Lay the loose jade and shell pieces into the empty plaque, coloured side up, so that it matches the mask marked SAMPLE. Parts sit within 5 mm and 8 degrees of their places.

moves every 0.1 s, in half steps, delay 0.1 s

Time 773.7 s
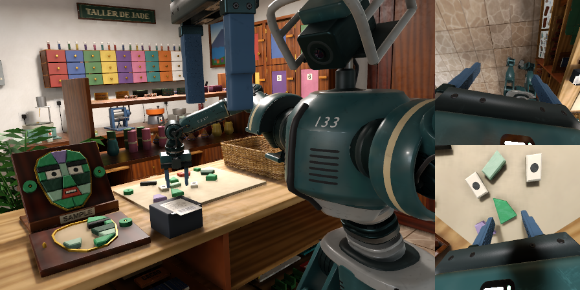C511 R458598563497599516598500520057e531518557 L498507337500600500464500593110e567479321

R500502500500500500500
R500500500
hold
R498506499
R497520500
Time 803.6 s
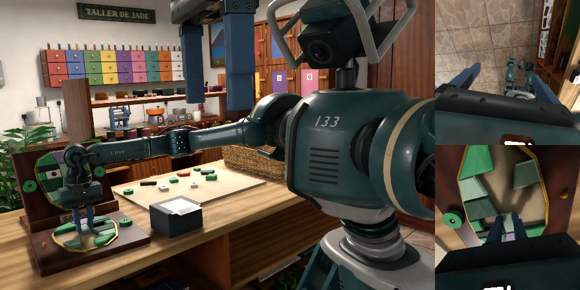C511 R400601483500600500417499444022e470547512 L499507337500600500464500593110e567478321

hold
R500502500500500500510
R500502500500500500506
hold
R500500500
R500492500
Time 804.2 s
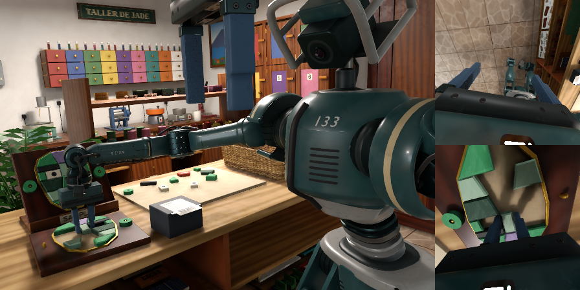C511 R400601483500600500417499444028e470547513 L498507337500600500464500593110e567478321

R500482500
R507470514
R517462538
R528458563500502500513
R535460580
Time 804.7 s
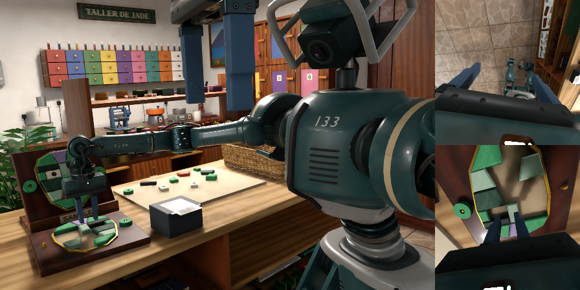C511 R403594489499600500417499444028e472545517 L498507337500600500464500593110e567478321

R537468586498504499500
R538476591
R540482592500502500500
R541488593500504500500
R541492593
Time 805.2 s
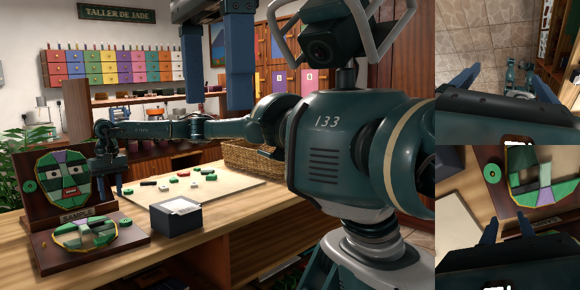C511 R413587514499600499416499446041e484541535 L498507337500600500464500593110e567478321

R540494592500504500500
R540496592
R541498593501504498500
R540502595
R540506595500504500500
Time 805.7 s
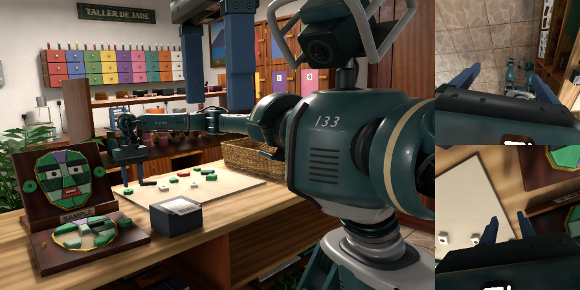C511 R425586540500600499414499449041e498537547 L498507337500600500464500593110e567478321

R541510593
R541512593500504500500
R540518592
R540524589501502498500
R536528581500504500500
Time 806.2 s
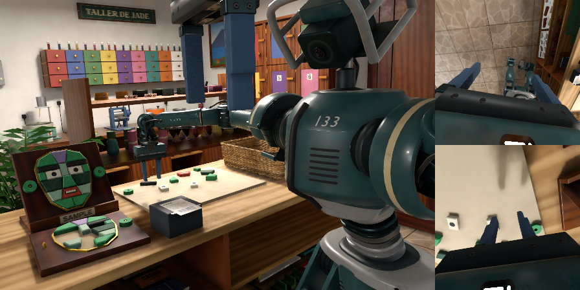C511 R435589563499600499412499452041e509532553 L498507337500600500464500593110e567478321

R529532567500504500500
R519534548
R511530528500502500500
R505522512
hold
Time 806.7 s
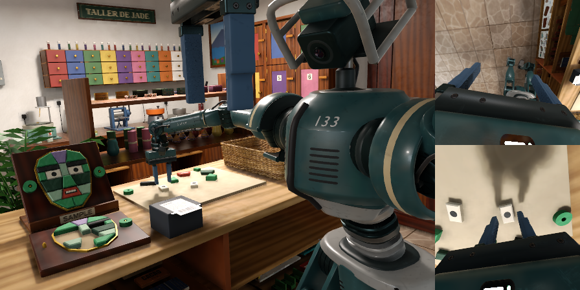C511 R442599579500600498411499454041e511532553 L498507337500600500464500593110e567478321

hold
hold
hold
R500510500
R500520500
R498520499
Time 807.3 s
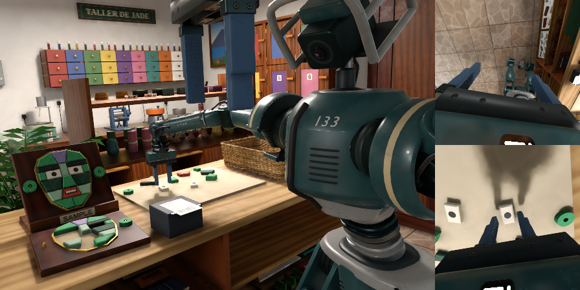C511 R442600579500600498411499454041e511532553 L498507337500600500464500593110e567478321

R498512499
R500506500
hold
hold
R500500500500500500460
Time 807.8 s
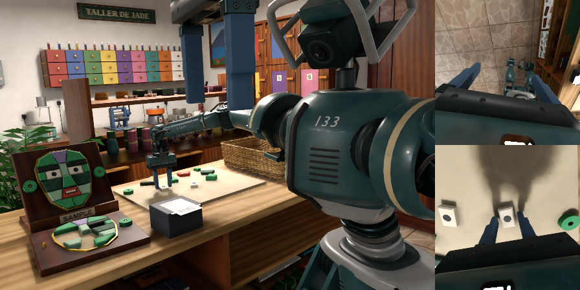C511 R441603579500600498411499454041e510533553 L498507337500600500464500593110e567478321

hold
hold
hold
hold
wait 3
R500488500
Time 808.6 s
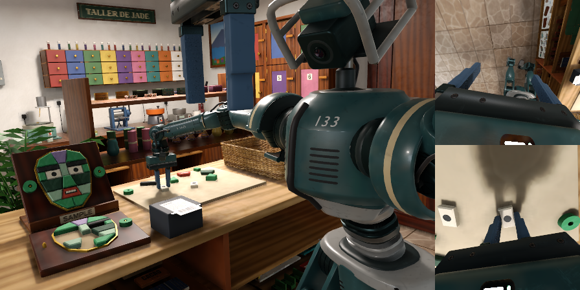C511 R441603579500600498411499454028e510533553 L498507337500600500464500593110e567478321

R498474496500502500500
R490460475502512501500
R480454449500524500500
R472456428500532500500
R466460413500536500500
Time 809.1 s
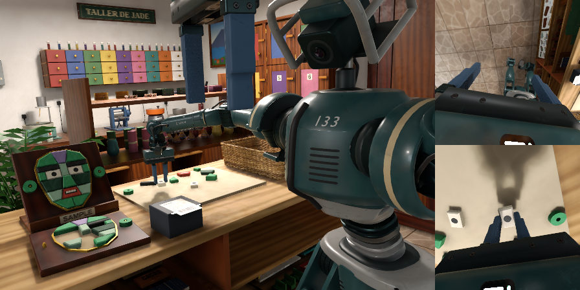C511 R439595574499600499407499463028e512531554 L499507337500600500464500593110e567478321

R464468406500538500500
R461476404500540500500
R462484402498540499500
R462490402498538499500
R462494402500538500500
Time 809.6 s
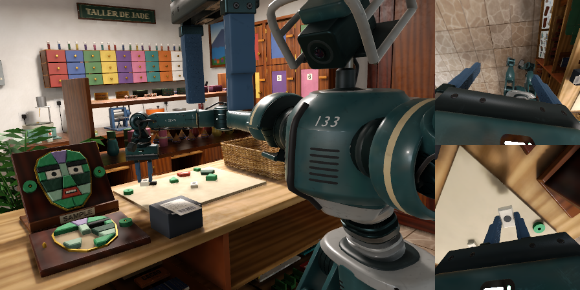C511 R430587548500600500400500498028e505534551 L498507337500600500464500593110e567478321

R461498401499538502500
R461502401499538502500e449514467
R462504402500540500500e449512462
R462506402500540500500e445512456
R462512402500538500500e445514450
